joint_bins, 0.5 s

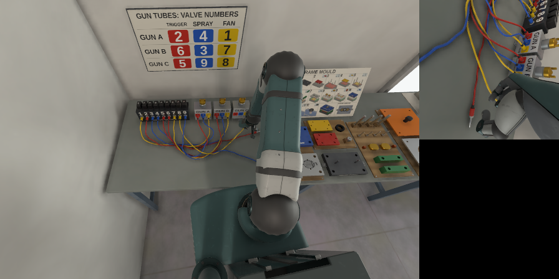R joints 17 58 107 -11 -76, 543 -178 87, 4 -62 -78, 64 62 -46, 12, tips 17 28 106, 17 66 108, 6 43 74. Torso joints 832. Base. Head -10 59. Camera 7 161 948, 51 -9 -86, -17 -98 0

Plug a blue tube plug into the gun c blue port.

147 122 180 60 218 32 128 128 128 128 128 128 128 128 128 128 128 128 128 128 128
